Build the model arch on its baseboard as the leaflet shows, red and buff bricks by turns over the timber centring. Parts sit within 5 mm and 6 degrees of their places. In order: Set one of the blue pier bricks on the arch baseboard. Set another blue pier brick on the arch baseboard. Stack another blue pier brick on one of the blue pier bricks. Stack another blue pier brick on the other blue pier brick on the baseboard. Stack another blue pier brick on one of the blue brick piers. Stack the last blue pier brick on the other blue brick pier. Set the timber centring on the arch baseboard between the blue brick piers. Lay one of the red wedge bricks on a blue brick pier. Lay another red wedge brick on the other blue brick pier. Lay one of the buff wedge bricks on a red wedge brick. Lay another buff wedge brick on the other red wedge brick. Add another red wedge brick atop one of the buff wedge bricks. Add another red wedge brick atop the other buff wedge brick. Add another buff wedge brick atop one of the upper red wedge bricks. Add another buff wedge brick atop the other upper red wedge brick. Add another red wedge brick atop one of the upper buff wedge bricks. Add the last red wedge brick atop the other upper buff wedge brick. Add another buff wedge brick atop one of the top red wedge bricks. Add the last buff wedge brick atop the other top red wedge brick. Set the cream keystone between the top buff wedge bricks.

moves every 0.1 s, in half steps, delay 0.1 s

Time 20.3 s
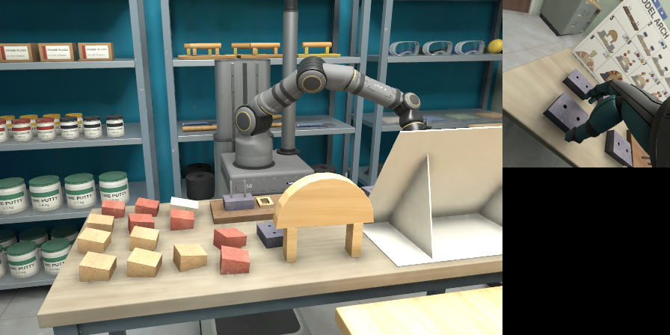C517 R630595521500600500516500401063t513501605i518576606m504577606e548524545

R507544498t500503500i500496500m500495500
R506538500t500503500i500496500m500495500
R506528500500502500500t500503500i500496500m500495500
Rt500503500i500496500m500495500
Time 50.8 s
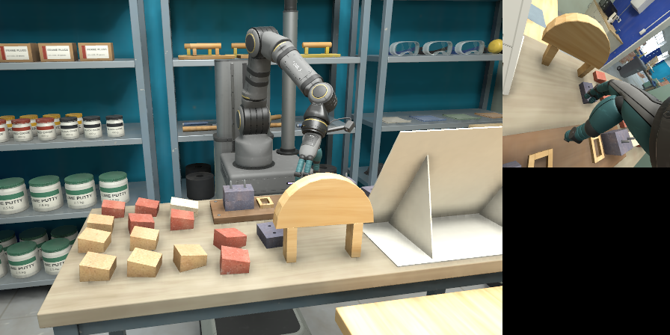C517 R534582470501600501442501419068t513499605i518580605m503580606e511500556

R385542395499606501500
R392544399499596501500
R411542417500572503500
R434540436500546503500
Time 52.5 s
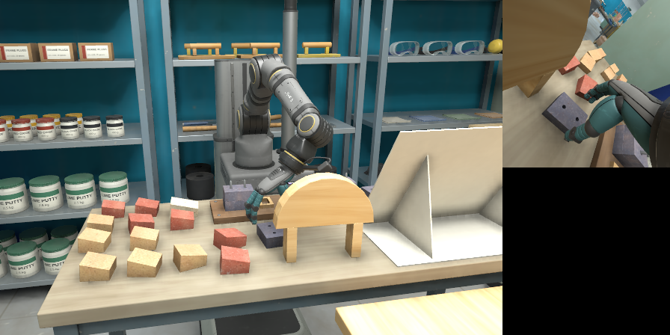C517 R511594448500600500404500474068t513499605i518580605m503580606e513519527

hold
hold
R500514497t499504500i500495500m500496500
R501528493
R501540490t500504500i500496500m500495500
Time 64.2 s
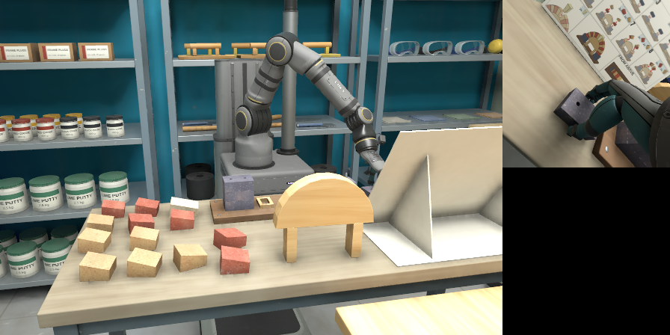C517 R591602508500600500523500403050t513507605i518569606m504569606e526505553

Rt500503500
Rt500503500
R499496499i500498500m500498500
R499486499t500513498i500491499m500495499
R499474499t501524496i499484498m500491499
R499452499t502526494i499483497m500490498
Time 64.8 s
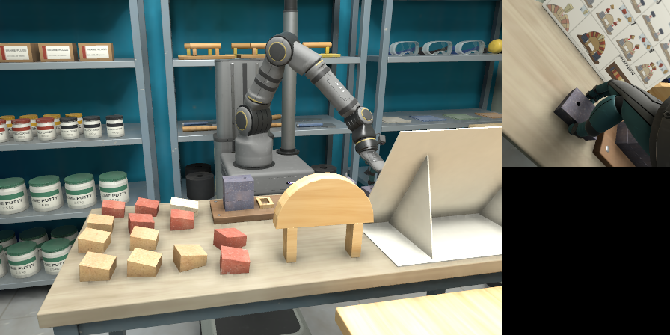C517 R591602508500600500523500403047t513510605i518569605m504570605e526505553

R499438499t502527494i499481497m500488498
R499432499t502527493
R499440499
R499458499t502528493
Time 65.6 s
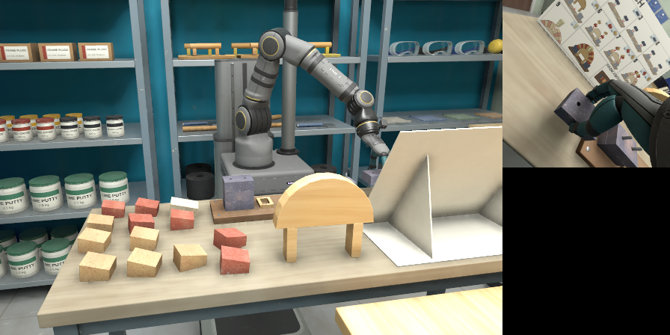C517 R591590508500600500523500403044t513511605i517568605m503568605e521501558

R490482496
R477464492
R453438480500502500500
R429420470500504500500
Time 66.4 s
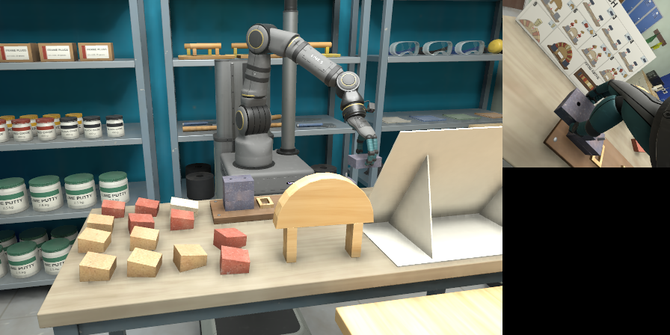C517 R574574501500600499520499402044t513511605i517568605m503568605e510497572

R400490460500506500500
R430512472
R460522484
R483522492
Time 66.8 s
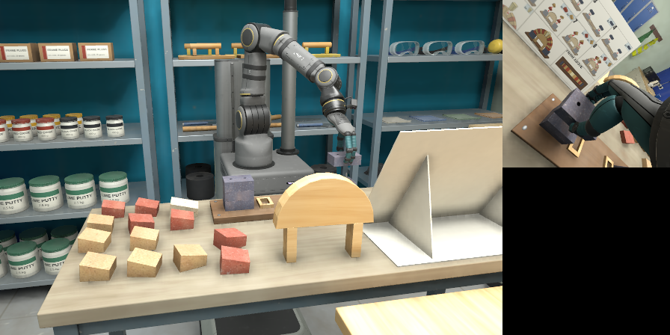C517 R562574496500600499518499402044t513511605i517568605m503568605e507496576

hold
R496508499
Rt501528494i500482497
hold
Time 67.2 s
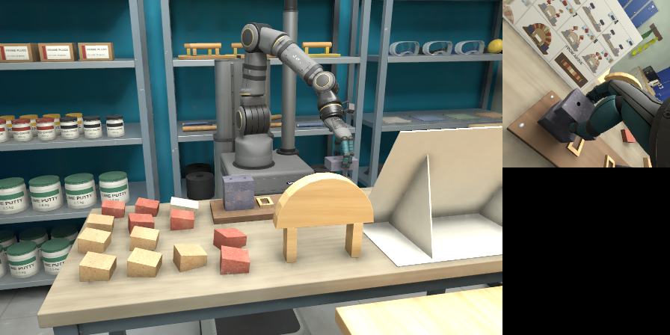C517 R561576495500600499518499402044t513511605i517568605m503568605e508496575

hold
hold
R499504499
R499512499
R499518499499500501500
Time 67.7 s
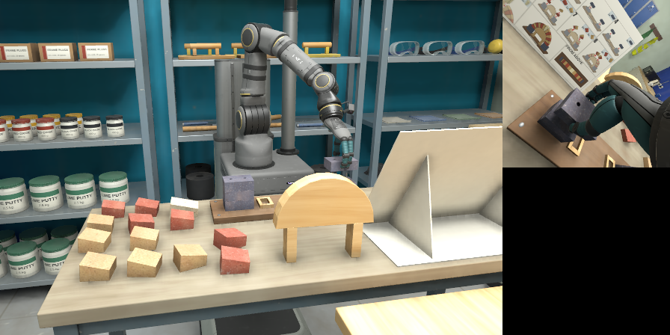C517 R561576496500600499518499402044t513511605i518568605m503568605e508496575

R499522499
R499528499
R499532499
R499532499
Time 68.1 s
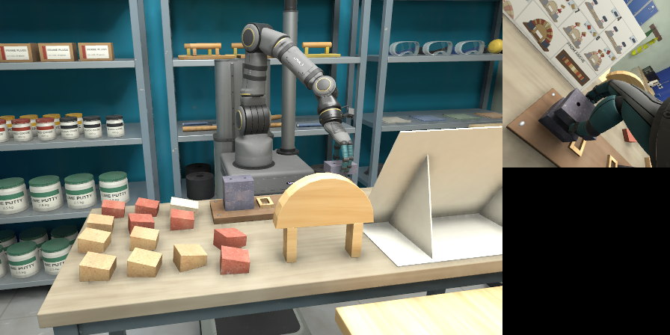C517 R561580495499600499518499402044t513511605i518568605m503568605e508496574

R499530499
hold
hold
hold
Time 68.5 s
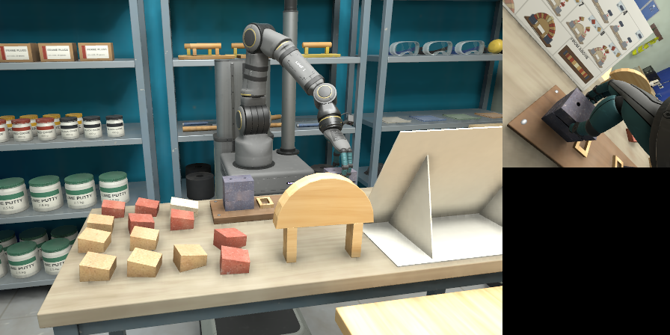C517 R561584495499600499518499402044t513511605i518568605m503568605e509497571

hold
hold
R499502499t500515498i500491499m500494499
Rt500499500i500499500m500499500
Ri500501500m500501500
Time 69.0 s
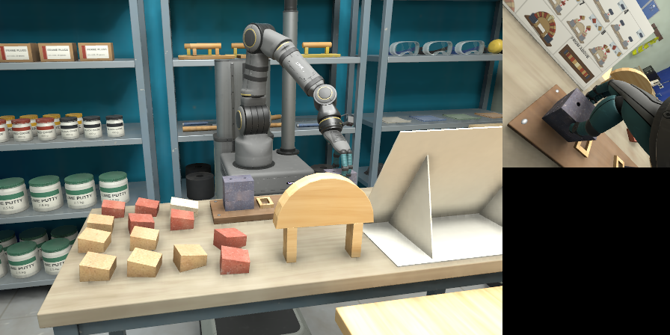C517 R561585495499600499518499402045t512510605i518568605m503568605e509497571

R499496499t500499500i500502500m500502500
R499480501t500499500i500502500m500502500
R497462497t500498500i500503500m500503500
R490438479t500491499i500507500m500507500
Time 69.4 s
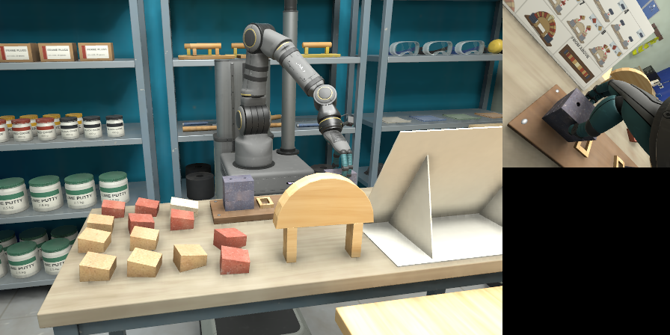C517 R561584495499600499518499402050t512508605i518570605m503571605e509496572

R481422454t500494500i500505500m500505500
R467418421501502499500
R455424393t501500500
R447434374501504499500t500501500
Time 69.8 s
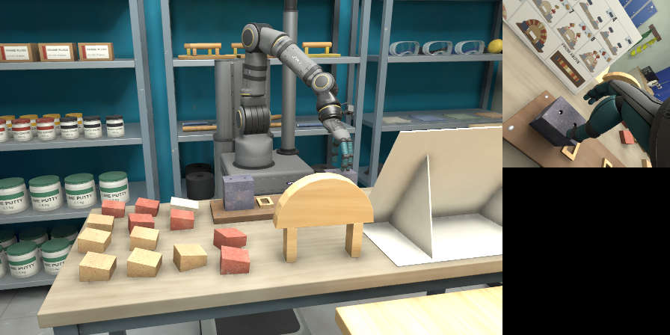C517 R559575491499600499518499402061t512502605i518576605m503576605e508496573

R442442364500504500500
R441448360500504500500
R439450358
R438452357500504500500
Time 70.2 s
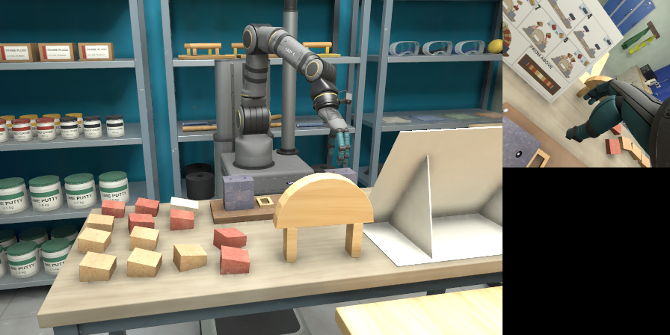C517 R552565472499600500516500401061t513503605i518576605m503576605e509497564

R439452358499504499500
R441452360499504499500
R442454364499504499500
R445462370
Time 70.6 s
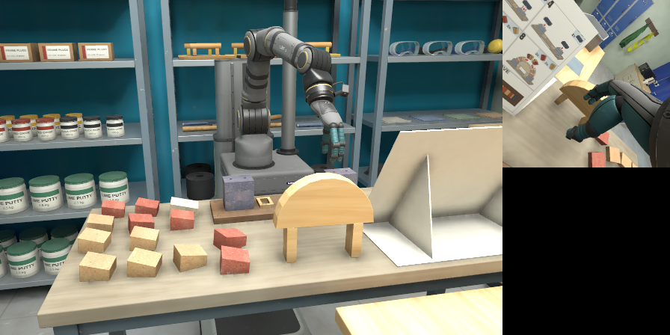C517 R542557448500600500514500401061t513503605i518576605m503576605e509504545

R451472381
R460494403497502500500
R472510428
R485520458
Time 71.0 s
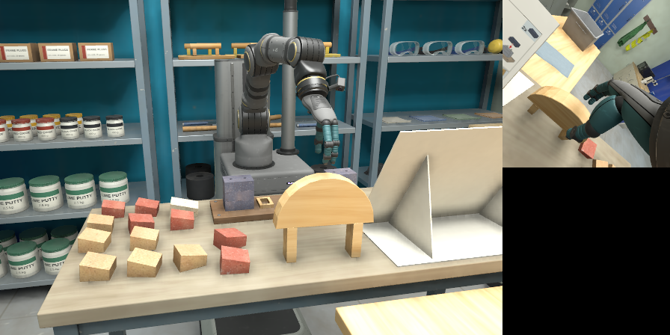C517 R536553432500600501513501401061t513503605i518576605m503576605e509513533

R494520477
R498516490
hold
hold
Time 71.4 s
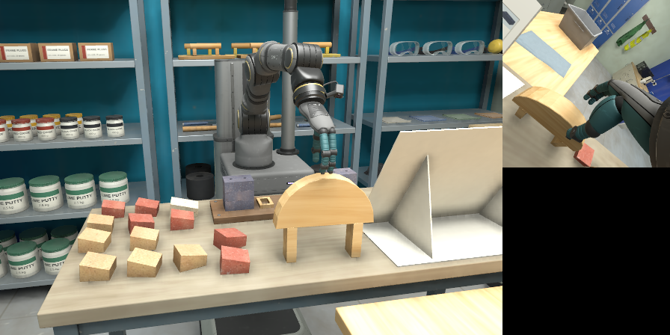C517 R534556426500600500512500401061t513503605i518576605m503576605e509517528

R500500500
hold
hold
R501514501t500504500i500496500m500495500
R504530501
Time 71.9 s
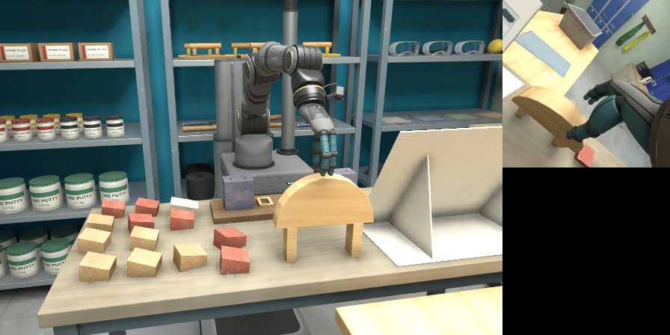C517 R534557426500600499512499401060t513503605i518576605m503576605e509517528

R507550501t500504500i500496500m500495500
R508560500t500504500i500496500m500495500
R507560501t500504500i500496500m500495500
R507554501t500504500i500495500m500495500
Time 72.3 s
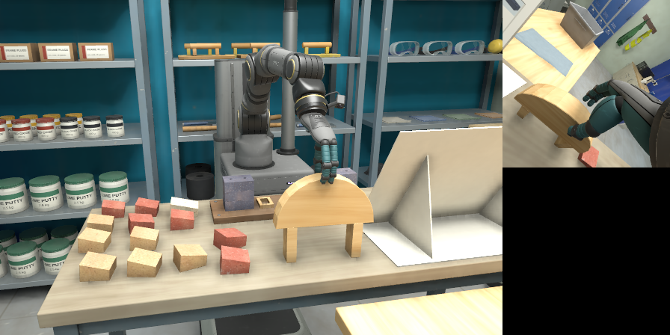C517 R535562426500600499512499401051t513507605i518571605m503570605e509517528

R504542501t500504500i500495500m500495500
R503530500t500504500i500495500m500495500
R500518500t500504500i500495500m500495500
Rt500504500i500495500m500495500
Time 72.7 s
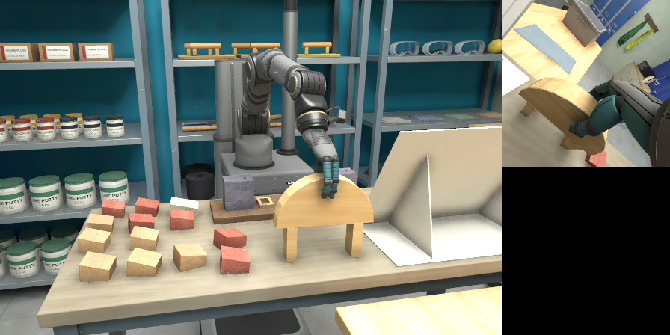C517 R536570427500600499512499401039t513512605i518564606m503563605e510517528

Rt500504500i500494500m500499500
Rt500505500i500494500m500501500
R500500500t500504499i500497499m500498499
Rt501512498i500492498m500494499
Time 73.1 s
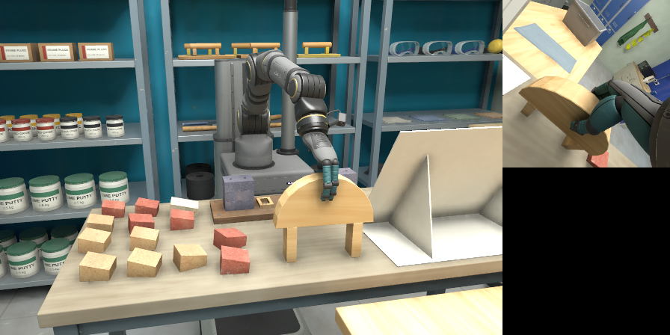C517 R536571427500600499512499401031t513516604i517559605m503560605e510517528

Rt502521495i499487496m500492498
Rt502523494i499485496m500492498
Rt502524493i499484495m500491497
hold
R499488501
R499474501t502523494
R497452500
R499434499
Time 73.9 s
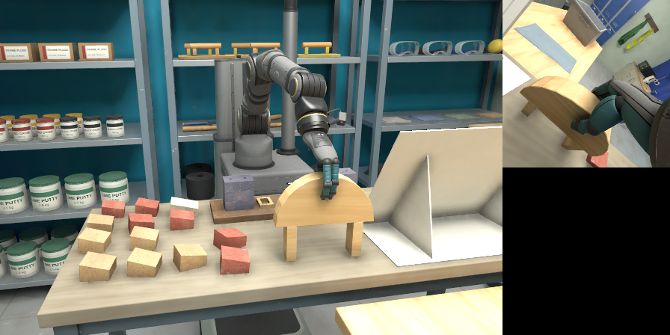C517 R536569427500600499512500401030t513516604i517559605m503559605e510517528

R499428499
R500438500
R499456501
hold
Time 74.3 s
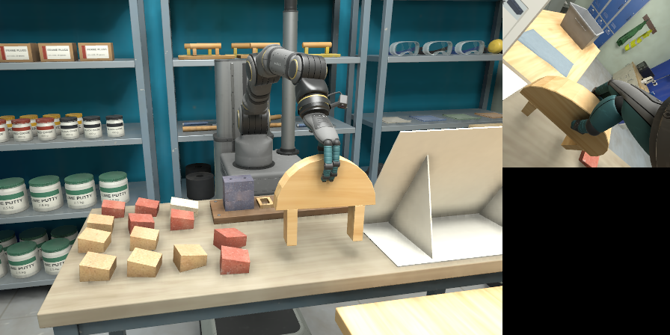C517 R536560426500600499512499401030t513516604i517559605m503559605e510517528

R499488501
hold
hold
hold
R497492511
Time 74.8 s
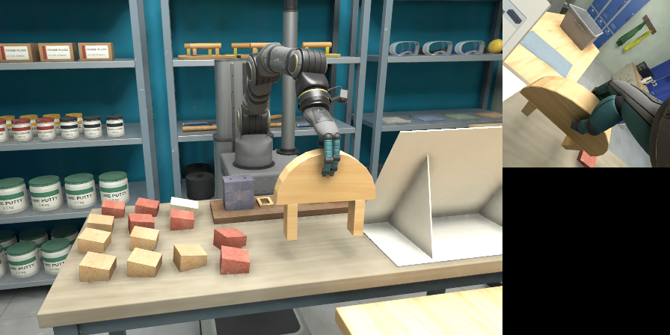C517 R536559426500600499512499401030t513516604i517559605m503559605e510517528

R495488523
R492484545
R489484567
R486486587501498499500
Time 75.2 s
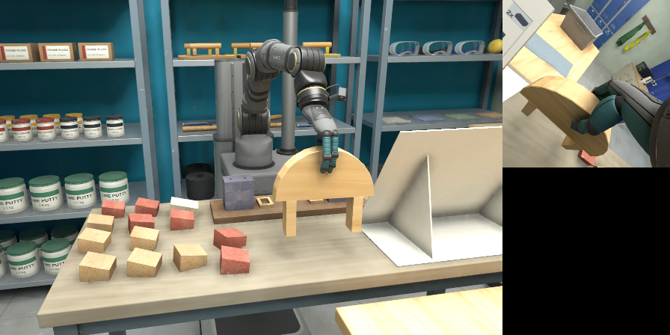C517 R536557430500600499512499401030t513516604i517559605m503559605e510515531

R482488599503496500500
R482490605
R482492608501496501500
R484494609501496501500
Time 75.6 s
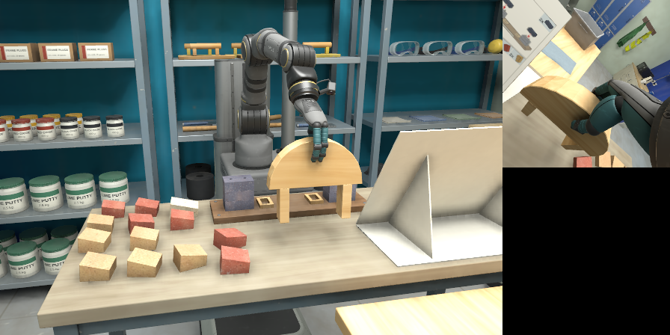C517 R533556446500600499514499401030t513516604i517559605m503559605e506503547

R482496611503496500500
R482498611503496500500t501524494
R482498611503496500500
R481498609503496500500
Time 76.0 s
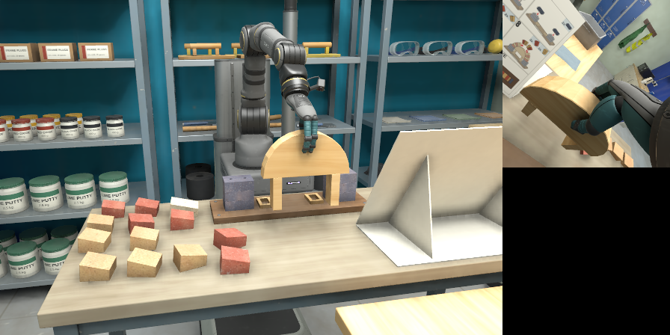C517 R531556463500600500516500401030t512516605i517559605m503559605e506497564

R482500608503496500500
R482502605
R485504599e509502600
R486506587
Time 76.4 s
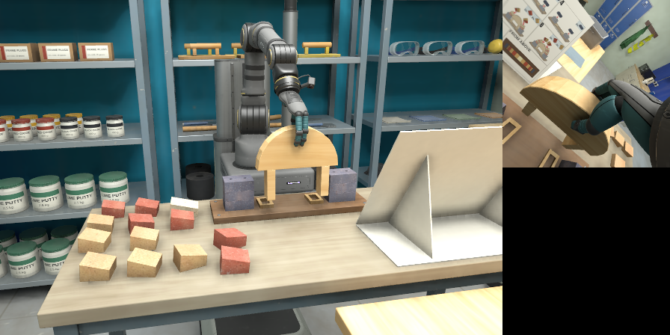C517 R528556477500600500518500402030t512516605i517559605m503559605e506496576

R489508570
R491512550
R494514533
R496514518
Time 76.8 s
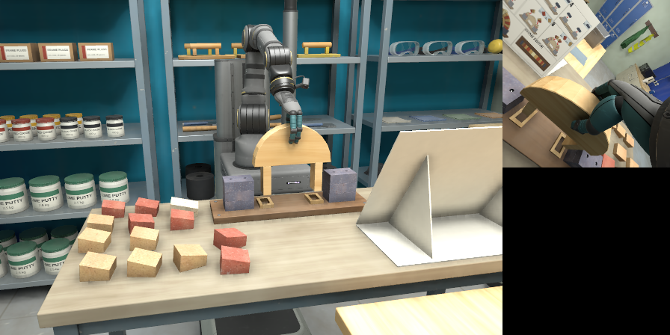C517 R527558488500600501518501402030t512516605i517559605m503559605e507497589

R497510509
R499506501
hold
hold
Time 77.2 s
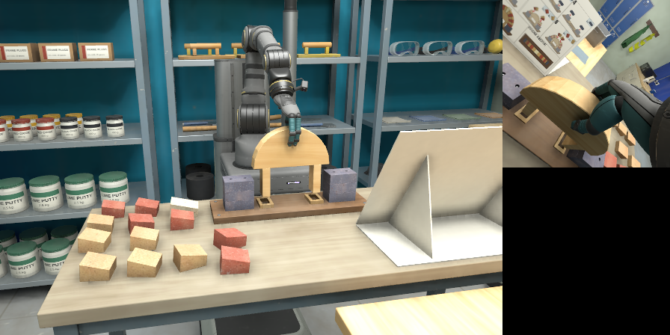C517 R526560489500600501518501402030t512516605i517559605m503559605e507497590

hold
hold
R499504499
R499512499
R499518499500498500500t500524493i501485496
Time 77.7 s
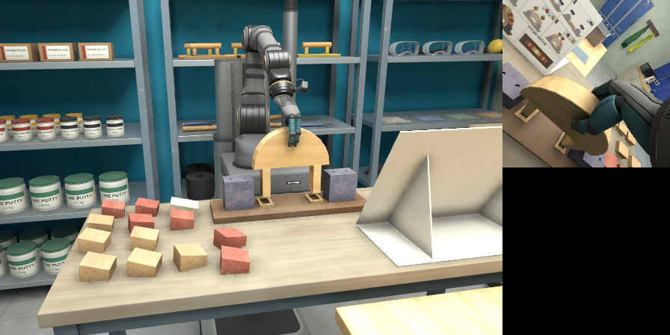C517 R526560489500600501518501402030t512516605i517559605m503559605e507497590

R500522500
R500522500
R500522500
R499518499
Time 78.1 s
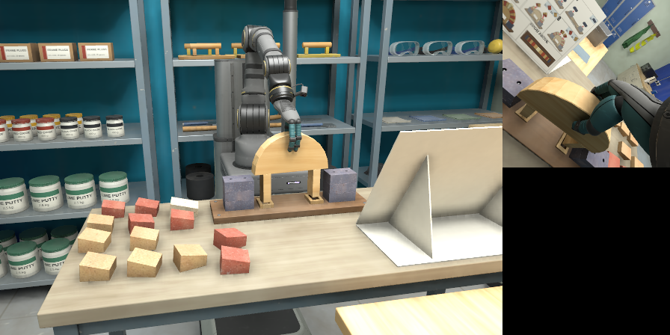C517 R526564489500600501519501402030t510516605i519559605m503560605e507497589

R499516499t503524493
hold
hold
hold
hold
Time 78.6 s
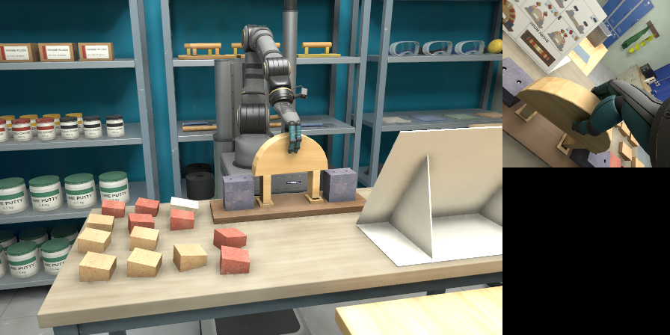C517 R526564489500600500519500402030t511516604i519558605m503559605e507497588

R499500499t504524494
R499488499
R499478499
R499472499
R499470499
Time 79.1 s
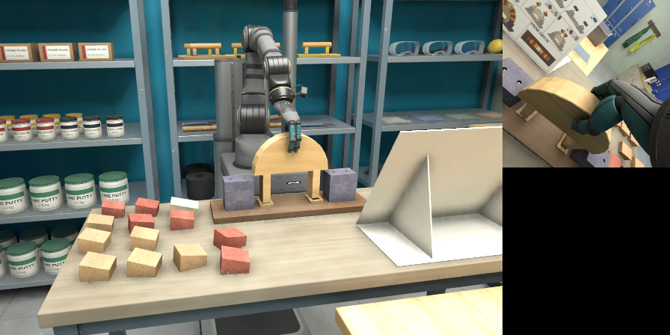C517 R526563489500600501519501402030t512516604i519558605m503559605e506497589

R500476500
Rt504524493i498485496
hold
hold
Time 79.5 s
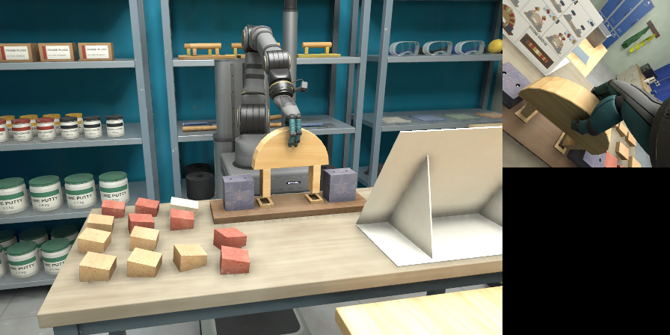C517 R527560489500600501519501402030t513516604i517559605m503559605e507497590

hold
R499502499500502500500
R499508499
R497514497
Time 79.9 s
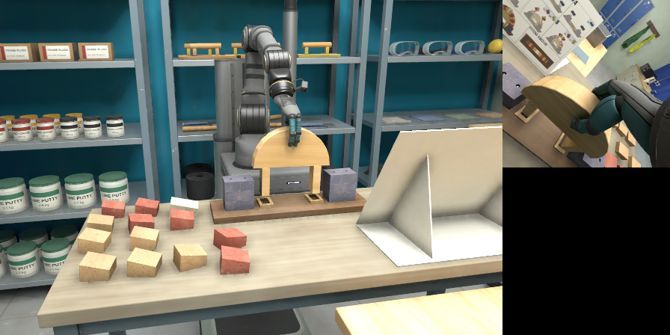C517 R527560489500600501518501402030t514516604i517559605m503559605e507497590

R497514497500502500500
R497514497t500524493
R499510499500504497500
R499508499
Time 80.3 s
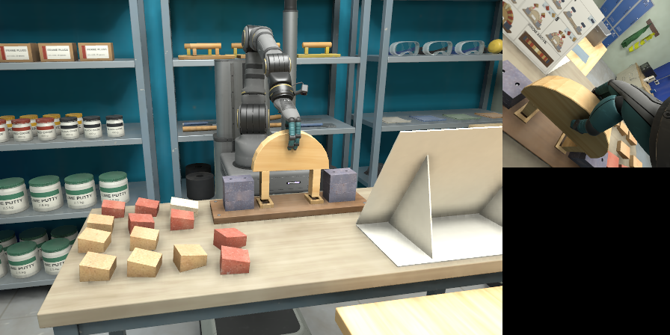C517 R526562489500600501517501402030t514516604i517559605m503559605e507497589

hold
R499500499500500500500
hold
hold
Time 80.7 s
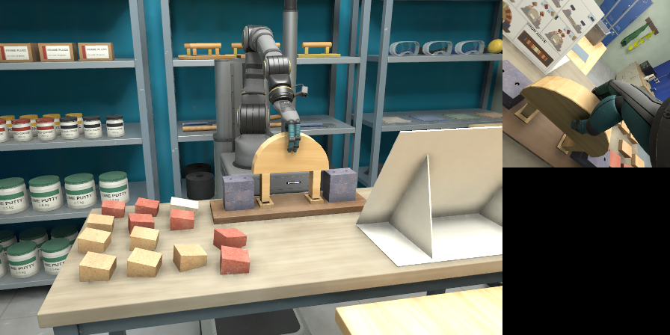C517 R526563489501600501516501401030t513516604i517559605m503559605e507497589

R499498499500498500500
R499498499499496499500
hold
R500500500
R500502500
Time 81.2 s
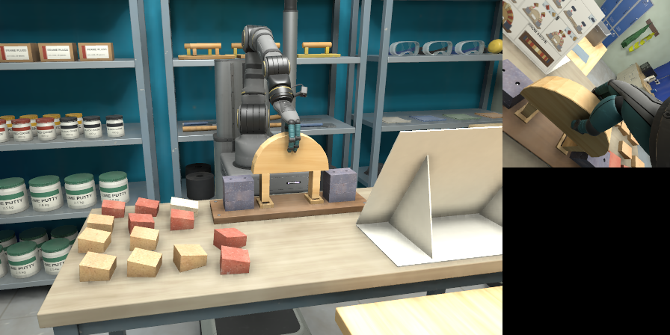C517 R526564489501600500518500402030t513516604i517559605m503559605e506497589

hold
R499504499
R499504499
R499504499
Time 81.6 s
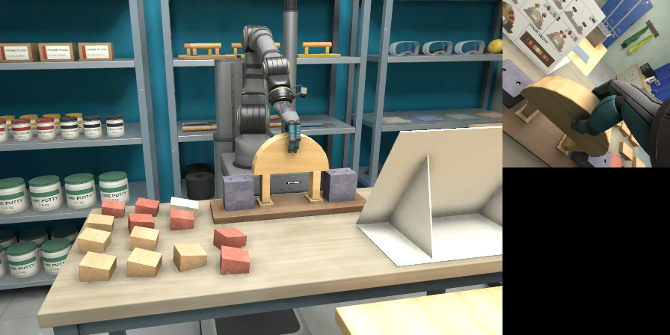C517 R526564489501600500518500402030t513516604i517559605m503559605e506497589

R499504499
Rt500523493m501491497
hold
hold
